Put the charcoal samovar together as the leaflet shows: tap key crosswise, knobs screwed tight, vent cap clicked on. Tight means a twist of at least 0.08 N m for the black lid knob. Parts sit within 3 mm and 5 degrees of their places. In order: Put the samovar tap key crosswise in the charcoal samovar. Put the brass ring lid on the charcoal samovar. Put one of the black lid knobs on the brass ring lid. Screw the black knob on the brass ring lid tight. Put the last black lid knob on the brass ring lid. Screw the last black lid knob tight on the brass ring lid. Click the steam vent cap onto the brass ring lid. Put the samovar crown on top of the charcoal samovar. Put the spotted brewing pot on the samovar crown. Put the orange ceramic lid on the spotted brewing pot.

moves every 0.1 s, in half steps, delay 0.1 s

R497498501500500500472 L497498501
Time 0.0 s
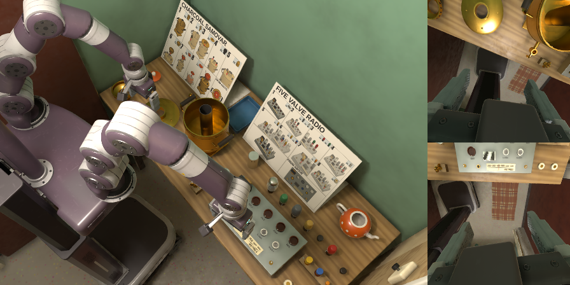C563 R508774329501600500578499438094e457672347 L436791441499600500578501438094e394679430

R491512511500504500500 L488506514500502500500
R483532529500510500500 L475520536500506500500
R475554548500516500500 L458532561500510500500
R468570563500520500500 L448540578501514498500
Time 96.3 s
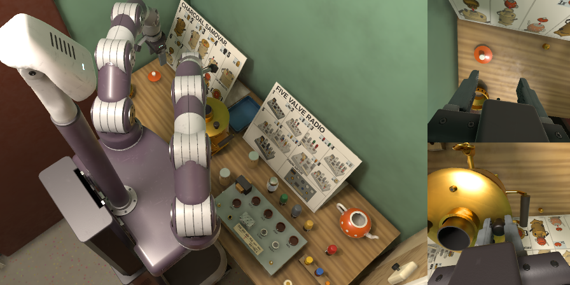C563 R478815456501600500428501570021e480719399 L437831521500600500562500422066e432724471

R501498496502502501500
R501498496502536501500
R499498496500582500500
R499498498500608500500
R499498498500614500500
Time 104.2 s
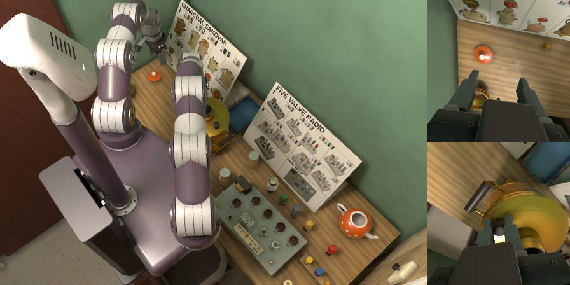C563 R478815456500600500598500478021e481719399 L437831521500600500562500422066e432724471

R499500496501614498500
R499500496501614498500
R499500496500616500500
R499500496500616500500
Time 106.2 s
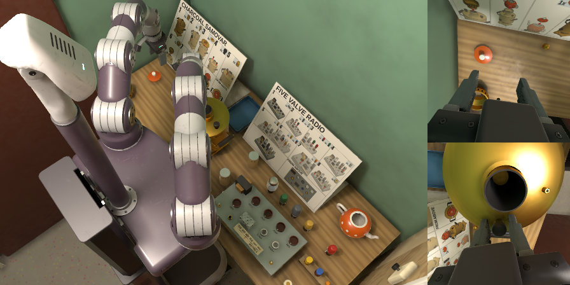C563 R478814456500600500442500418032e481718398 L437831521500600500562500422066e433725471

R508418488500496500500 L555560458
R520410475500492500500 L565570453
R541432454500486500500 L570578448
R560466433498480499473 L570578450
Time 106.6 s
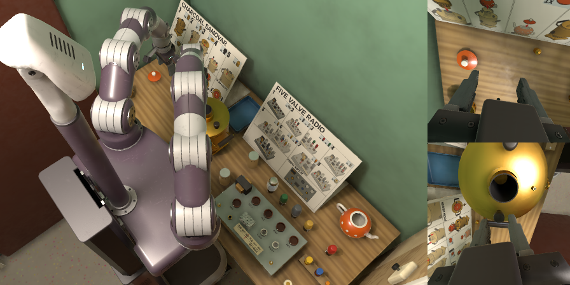C563 R481798453500600501446501416032e483704392 L449845513500600500562500422066e442734470

R570494421498476501500 L568576450
R573510420498476501500 L564570455
R573516418498476499500 L551556463
R573516418498474499500 L535536475
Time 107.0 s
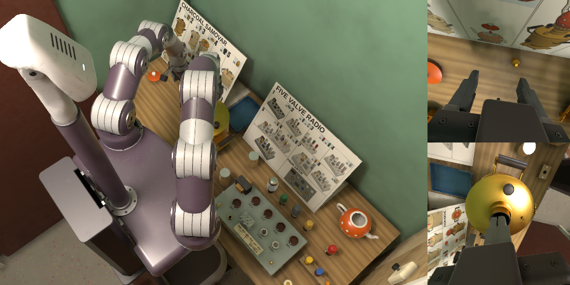C563 R495798438499600500460500408001e491696384 L463861503500600500562500422066e451745468

R571516417500474500500 L517516486
R571518417500476500500
R573518418499476498500 L501498498
R573518420499476498500
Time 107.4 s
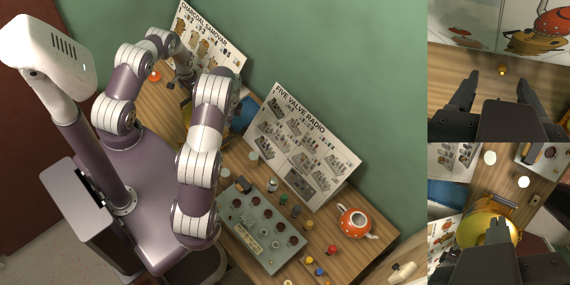C563 R510802422499600501477501403001e500692377 L466865501500600500562500422066e452747467

R573518420498474499500
R573518420500474500500
R573518418500476500500
R573516420499476498500
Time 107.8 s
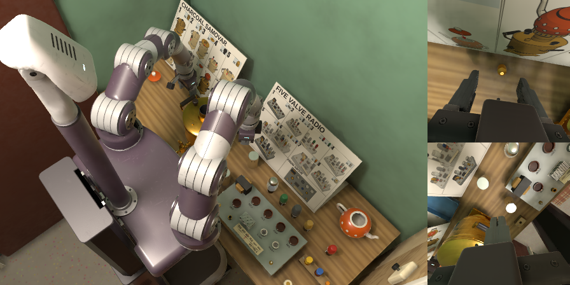C563 R526806406499600501495501400001e510691370 L466865501500600500562500422066e452747467

R568518422499476498500
R561516429498478499500
R550512444498482499500
R535508461499488498500
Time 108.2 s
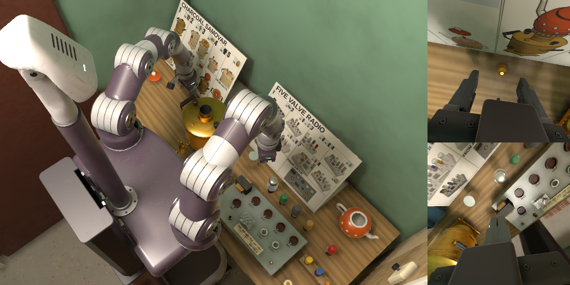C563 R539810392499600500511500401001e519692364 L466864501500600500562500422066e452747467

R517504478501494498500
R505500489
hold
hold
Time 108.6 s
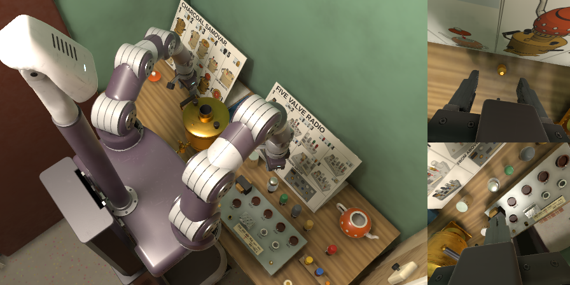C563 R543810388500600501515501401001e520693363 L466864501500600500562500422066e452747467

R501500498
hold
hold
L501496496
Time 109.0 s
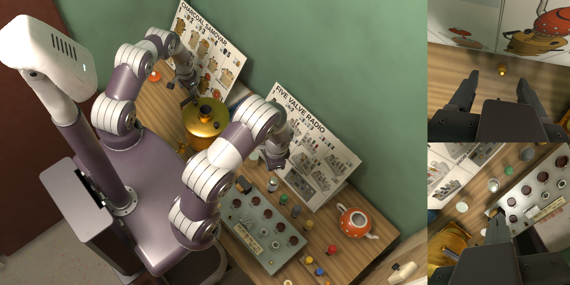C563 R543811388500600500515500401001e520693363 L466865501500600500562500422066e452747467

hold
hold
hold
L501500498500500500468
L504504499
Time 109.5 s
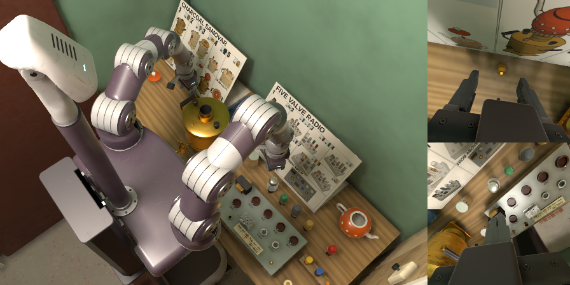C563 R543811388500600500515500401001e520693363 L466864501500600500562500422064e453747467

L506506500
L507506498
L507506498
L509506499
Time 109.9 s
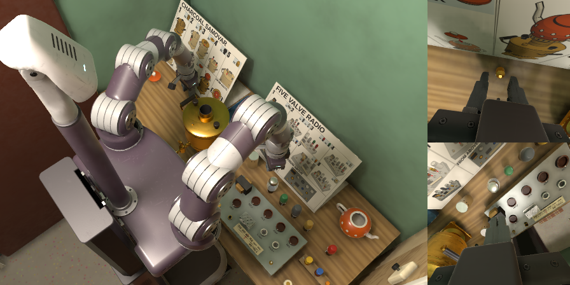C563 R543811388500600500515500401001e520693363 L467866501500600500562500422034e453749467

L504508499
L501508498
L500508500
L501510498
